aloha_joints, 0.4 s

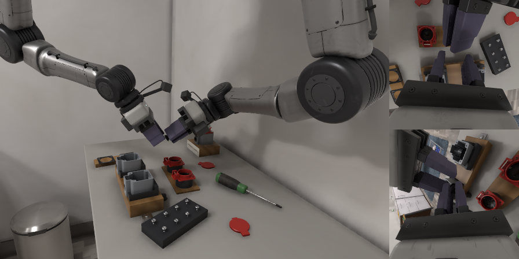R joints 3 24 -49 97 74 -70 -37, 228 -14 156, -41 71 -57, 78 -6 -63, 9. L joints 22 35 -97 115 -5 -51 43, 207 22 152, 29 -50 -82, -86 -50 0, 34. Torso joints 630. Base. Camera -353 -271 372, 91 30 -30, 33 -94 4
[0.385, 0.606, -1.688, 2.010, -0.084, -0.887, 0.747, 0.36, 0.054, 0.418, -0.853, 1.687, 1.296, -1.223, -0.654, 0.10, 0.630, 0.000, 0.000, 0.000]

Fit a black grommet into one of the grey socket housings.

[0.386, 0.570, -1.682, 1.954, -0.075, -0.867, 0.744, 0.36, 0.053, 0.418, -0.852, 1.687, 1.296, -1.223, -0.654, 0.00, 0.630, 0.000, 0.000, 0.000]
